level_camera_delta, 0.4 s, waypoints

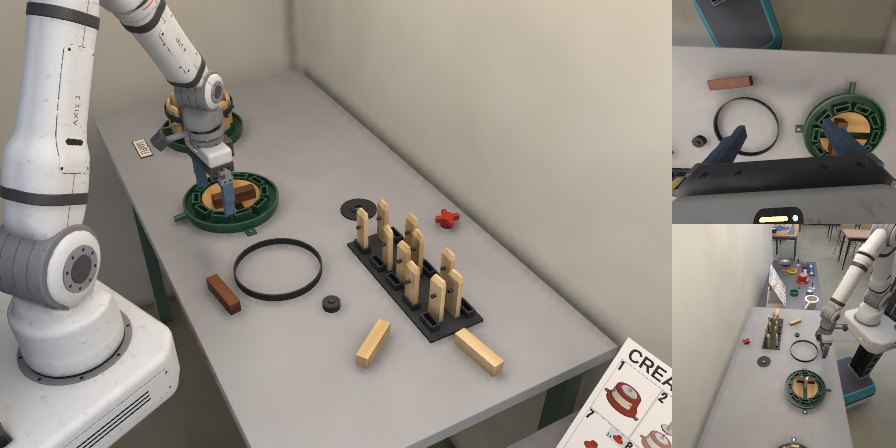R -254 741 1099, 0 100 0, -56 0 83, 110. Base. Camera 896, -1 60 80, 100 2 0

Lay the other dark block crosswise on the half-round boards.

R500500500 B441500500
